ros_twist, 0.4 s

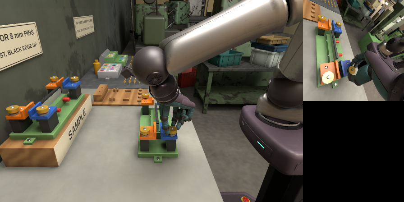R 430 76 100, 0 0 -100, -67 -75 0, 28, tips 15 26 124, 24 69 126, 6 68 126, -10 43 56, -22 42 51. Base. Camera 502 531 408, -3 -90 -44, -100 2 1

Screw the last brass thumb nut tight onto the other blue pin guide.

twist: {linear: {x: -0.001, y: 0.002, z: 0.001}, angular: {x: 0.00, y: -0.01, z: 2.14}}
gripper: {position: 0.032}
thumb: {thumb_x: 0.000, thumb_y: 0.000, thumb_z: 0.000}
index: {index_x: 0.000, index_y: 0.000, index_z: 0.000}
middle: {middle_x: 0.000, middle_y: 0.003, middle_z: -0.002}
ring: {ring_x: 0.000, ring_y: -0.004, ring_z: 0.011}
little: {little_x: 0.000, little_y: -0.004, little_z: 0.007}
cmd_vel: {linear: {x: 0.000, y: 0.000}, angular: {z: 0.000}}
